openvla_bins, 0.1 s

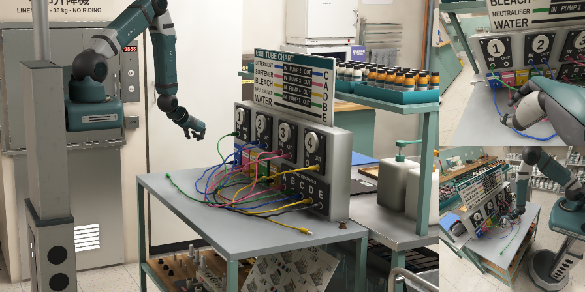R -101 -33 2475, -13 58 81, 99 16 4, 11, tips 15 29 124, 15 65 125, 7 43 74. Camera 707, 0 -98 -22

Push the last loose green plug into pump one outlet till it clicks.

117 137 137 127 118 119 28 128 128 128 128 128 128 128 128 128
